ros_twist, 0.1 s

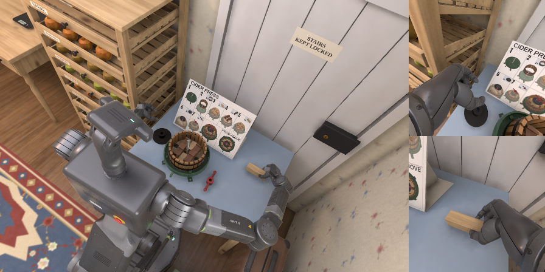R 515 -469 51, 3 44 -90, 100 -7 0, 16, tips 15 25 124, 15 69 125, 7 44 65, -10 41 58, -21 40 53. L 438 164 194, 49 -55 -67, -74 -67 0, 25, tips 15 -19 124, 15 -75 126, 7 -43 74, -10 -40 66, -21 -40 59. Base. Camera -195 -322 1225, 53 17 -83, 47 -87 13

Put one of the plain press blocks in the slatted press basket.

right_twist: {linear: {x: -0.023, y: 0.081, z: 0.156}, angular: {x: 0.00, y: -0.10, z: 0.00}}
right_gripper: {position: 0.001}
right_thumb: {thumb_x: 0.000, thumb_y: 0.000, thumb_z: 0.000}
right_index: {index_x: 0.000, index_y: 0.000, index_z: 0.000}
right_middle: {middle_x: 0.000, middle_y: 0.000, middle_z: 0.000}
right_ring: {ring_x: -0.009, ring_y: 0.011, ring_z: -0.011}
right_little: {little_x: 0.000, little_y: 0.000, little_z: 0.000}
left_twist: {linear: {x: 0.000, y: 0.000, z: 0.000}, angular: {x: 0.00, y: 0.00, z: 0.00}}
left_gripper: {position: 0.025}
left_thumb: {thumb_x: 0.000, thumb_y: 0.000, thumb_z: 0.000}
left_index: {index_x: 0.000, index_y: 0.000, index_z: 0.000}
left_middle: {middle_x: 0.000, middle_y: 0.000, middle_z: 0.000}
left_ring: {ring_x: 0.000, ring_y: 0.000, ring_z: 0.000}
left_little: {little_x: 0.000, little_y: 0.000, little_z: 0.000}
cmd_vel: {linear: {x: 0.000, y: 0.000}, angular: {z: 0.00}}
